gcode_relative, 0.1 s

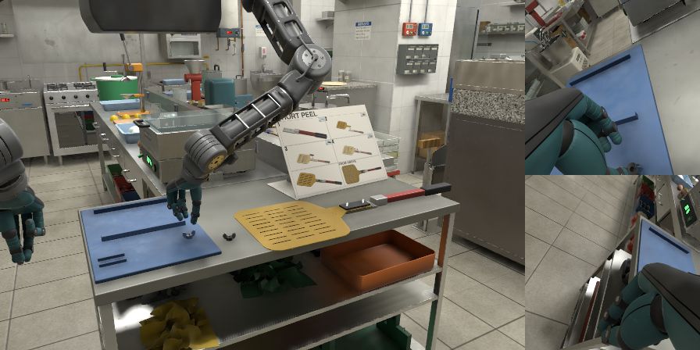R 321 -386 135, 18 -3 -98, -93 31 -18, 0, tips 15 42 125, 24 51 126, 7 51 125, -10 41 61. L 179 -16 69, 0 1 -100, 97 26 0, 28, tips 15 -25 124, 24 -68 125, 6 -68 125, -10 -41 66. Base. Camera 1094 -365 484, -81 51 -30, 53 85 -1

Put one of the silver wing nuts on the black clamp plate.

T2 G91 G1 X0.6 Y0.2 Z-10.0 A0.0 B0.0 C-0.2 S27.9
